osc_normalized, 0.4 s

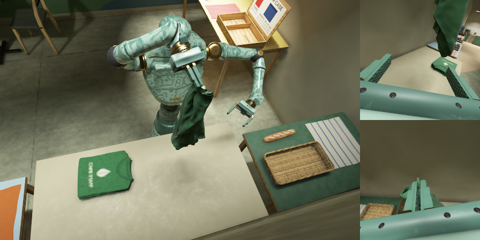R 521 -68 1752, 91 22 -35, 24 -97 0, 5. L 434 290 1247, 49 -87 -9, -87 -49 1, 110. Base. Camera 945 -298 2293, -47 20 -86, 27 96 8

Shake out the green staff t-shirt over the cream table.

[0.000, 0.000, 0.000, 0.000, 0.000, 0.000, 0.92, 0.000, 0.000, 0.000, 0.000, 0.000, 0.000, -1.00, 0.000, 0.000, 0.000]
